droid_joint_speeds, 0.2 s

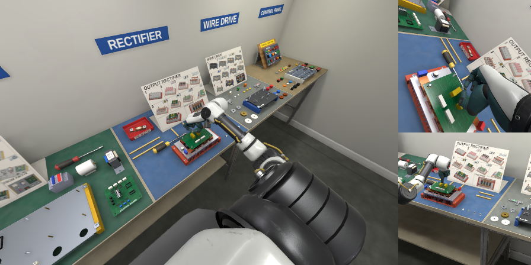R joints 10 42 101 61 -70 -26, 483 -368 117, 7 5 -100, 83 54 8, 1, tips 18 34 106, 18 57 108, 7 44 67, -10 41 60, -21 41 55. Torso joints 447. Base. Head -40 48. Camera 51 -57 699, 51 -43 -74, -64 -77 0

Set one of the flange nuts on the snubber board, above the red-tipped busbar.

[0.65, -0.59, -0.43, 0.06, -0.86, -1.05, 1.00, 0.000, 0.000, 0.000, 0.000, 0.000, 0.000, 0.000, 0.000, 0.000, 0.000, 0.000, 0.000, 0.000, 0.000, 0.000, 0.000, 0.000, 0.000, 0.00, 0.00, 0.00]
